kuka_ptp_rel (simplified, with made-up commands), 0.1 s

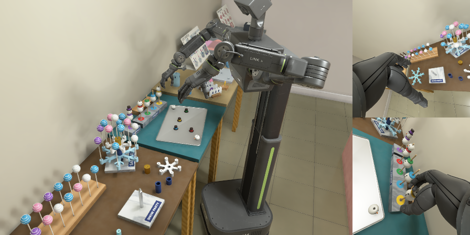R joints 12 89 -48 101 91 -19 -14, 416 -441 161, -1 0 -100, 94 34 -1, 44, tips 12 11 105, 20 67 105, 5 68 105, -8 33 55, -17 33 49. L joints 18 113 2 118 103 -64 29, 427 375 532, 0 0 -100, -100 0 0, 81, tips 13 10 103, 18 -89 104, 3 -90 105, -11 -90 102, -24 -88 86. Torso joints 893. Base. Camera 638 1276 1058, -13 -82 -56, -99 16 0

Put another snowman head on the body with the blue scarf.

R: PTP_REL {A1 -1.45, A2 -3.14, A3 1.32, A4 -3.98, A5 6.59, A6 -4.67, A7 -14.31}
R: GRIP(43.8)
L: PTP_REL {A1 0.06, A2 -0.02, A3 -0.04, A4 0.01, A5 -0.01, A6 -0.01, A7 -0.01}
